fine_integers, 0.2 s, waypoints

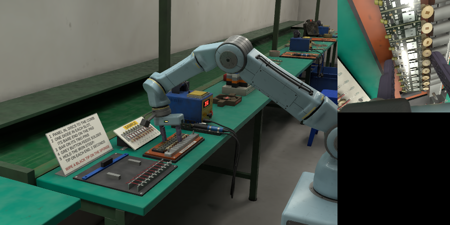R 656 -9 25, -18 -2 -98, -98 0 18, 50. Base. Camera -7 1282 546, 43 -86 -28, -89 -45 1
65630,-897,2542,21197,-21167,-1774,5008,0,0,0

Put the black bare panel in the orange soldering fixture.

65631,-898,2442,21197,-21167,-1774,6508,3,-19,0
